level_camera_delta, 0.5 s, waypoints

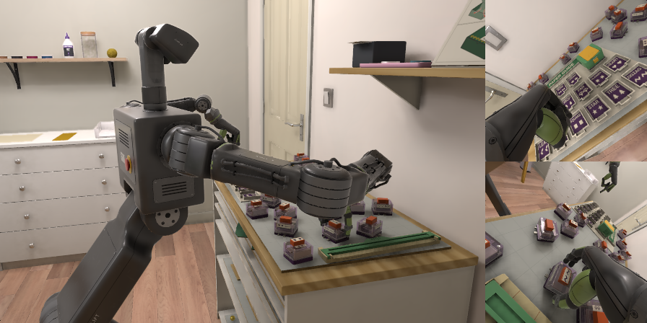R 253 437 979, -1 100 0, -51 0 86, 69, tips 15 5 125, 24 89 125, 6 89 125, -10 41 66, -21 39 60. L -54 339 1527, 0 100 0, -99 0 -14, 0, tips 21 -44 81, 17 -48 125, 6 -44 74, -10 -40 66, -23 -39 60. Base. Camera 1339, 0 24 97, 100 1 0

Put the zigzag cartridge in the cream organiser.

R500501499500501500488t500506500i500495500m500495500r500500500l500500500 L500500500t500499500i500500500m500500500r500499500l500500500 B500500500
